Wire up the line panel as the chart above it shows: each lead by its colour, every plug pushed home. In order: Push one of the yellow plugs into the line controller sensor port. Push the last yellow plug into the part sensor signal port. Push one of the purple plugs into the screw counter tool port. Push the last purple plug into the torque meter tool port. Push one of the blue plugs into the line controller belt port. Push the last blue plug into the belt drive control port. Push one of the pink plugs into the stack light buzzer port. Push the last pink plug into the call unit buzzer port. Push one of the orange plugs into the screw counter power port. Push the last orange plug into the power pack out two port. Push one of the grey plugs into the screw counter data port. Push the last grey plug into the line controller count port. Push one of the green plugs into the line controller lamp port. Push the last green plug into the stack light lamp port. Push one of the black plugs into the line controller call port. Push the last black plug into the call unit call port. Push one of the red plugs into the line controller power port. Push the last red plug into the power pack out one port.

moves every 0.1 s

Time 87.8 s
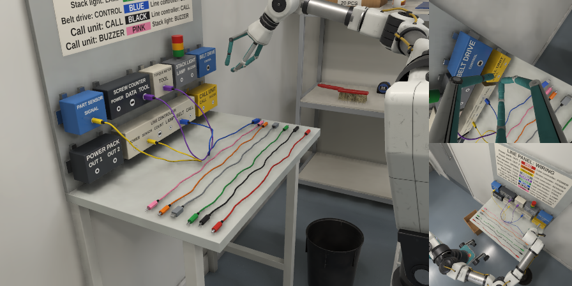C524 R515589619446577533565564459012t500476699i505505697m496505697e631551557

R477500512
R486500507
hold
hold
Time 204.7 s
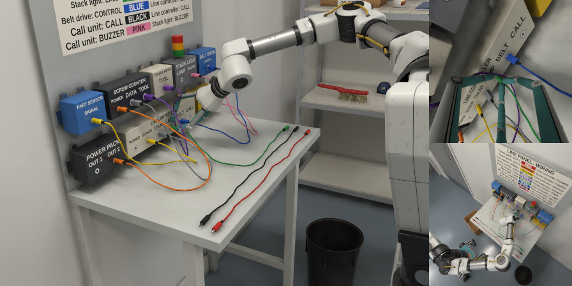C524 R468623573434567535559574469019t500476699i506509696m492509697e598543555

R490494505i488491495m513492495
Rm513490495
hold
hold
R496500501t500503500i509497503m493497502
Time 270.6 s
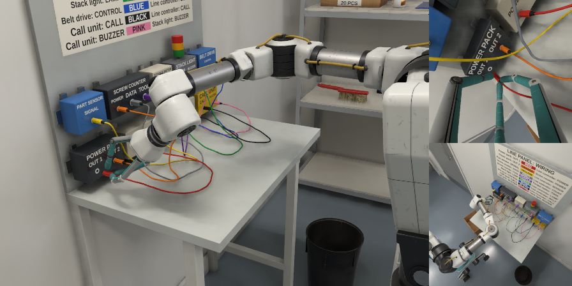C524 R432625495435566538557576467013t500475700i507502697m493502697e545559526

R493501504501501502500
R492500504
R493500503
R493499503
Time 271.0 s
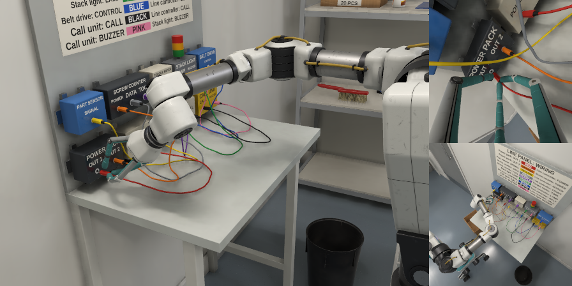C524 R429625497434564539555577467013t500475700i507501697m493502697e545560525

R494498503
R494498504
hold
hold
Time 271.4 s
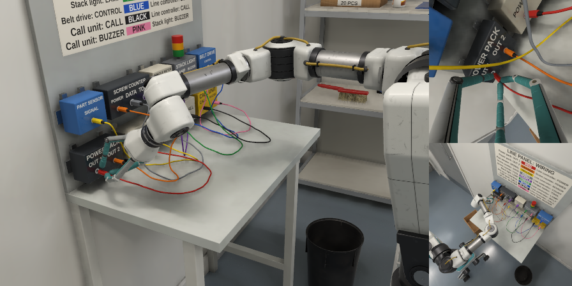C524 R428625498434564539555577467014t500475700i507503697m493504697e544560525

hold
hold
R495495503499500498500
R493493505498500496500
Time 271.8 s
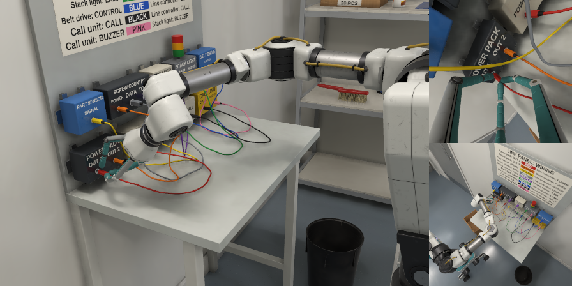C524 R428625498434565538556576467014t500475700i507504697m493504697e544560524

R491491507498500496500
R490493507
R490494508
R490496508
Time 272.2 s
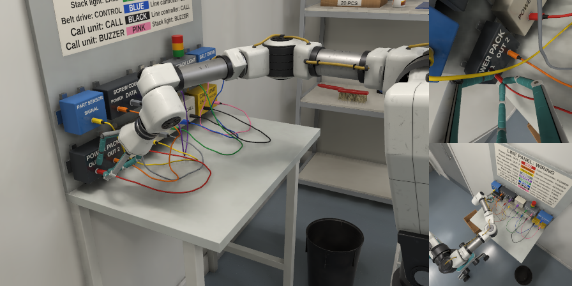C524 R426623499437569537559573466019t500475700i507509697m493509697e543559524

R490496509i488491495m512491495
R491496508m512490495
R492496508501501501500i489489495
Ri488490495m512489495
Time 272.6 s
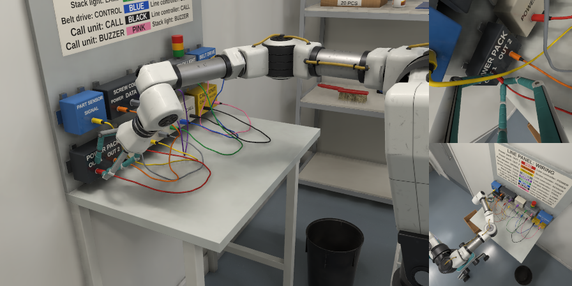C524 R425623500438569536560572465022t500475700i507512697m493512697e543559523

hold
hold
hold
R497501503i494494498m506493498
R501504499i500499500m500499500
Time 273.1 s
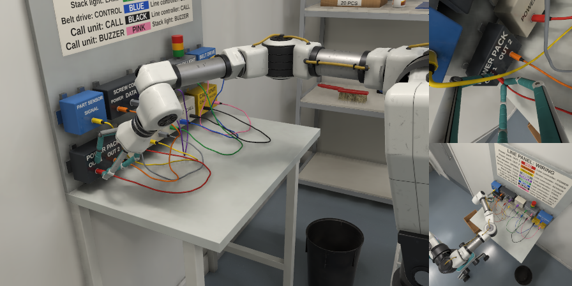C524 R425623500438569537559572465024t500475700i507513697m492513697e543559523

R504505497t500499500i501500500m499500500
R506505495t500499500
R507503494t500502500
R507500494t500503500
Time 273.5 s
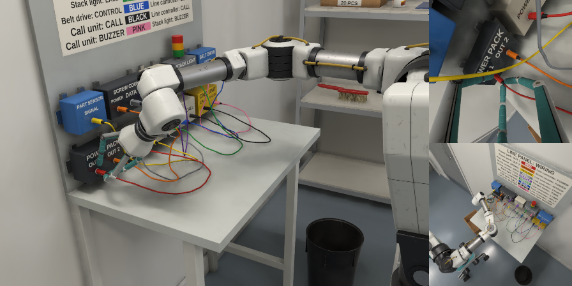C524 R426624499437568537559573465024t500475700i508513697m491513697e543559524

R506493494m501501500
R507487494e502491502
R512482491i507500501m495500501
R519480487t500501500i509499502m492498502
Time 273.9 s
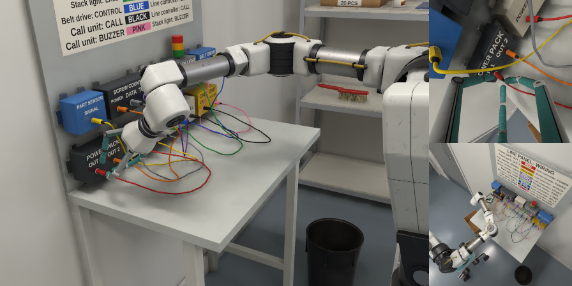C524 R429620497437568538559573466026t500477700i512512698m488513698e544557524

R529481481i508499502m493498502
R537484476i504499501m496498501
R545487470m498499500
R550490467i501499500e509490508
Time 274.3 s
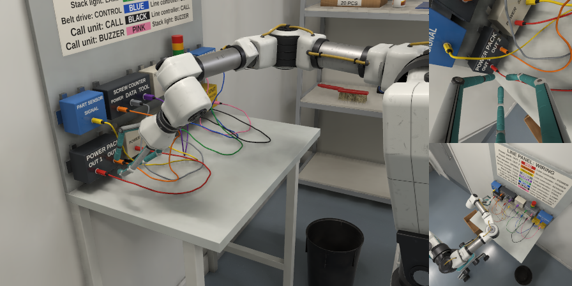C524 R442615490437568537558574466029t500478700i518511699m482511699e547553528

R554492465m499500500e507490506
R555491465i501500500e505490504
R555486469500500498500e506488505
R554479476499500497500e509485506
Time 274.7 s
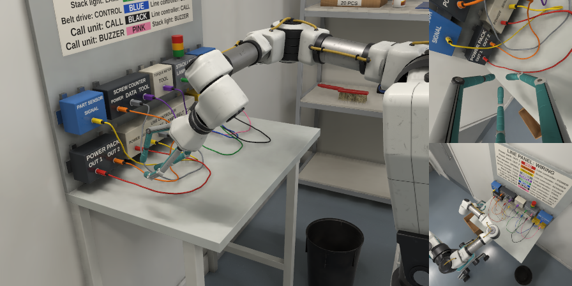C524 R461612480437568537559573466030t500478700i519511699m482511699e549549529

R551468489498500496500
R545459502497500495500
R537454513497500495500
R529454518497500495500
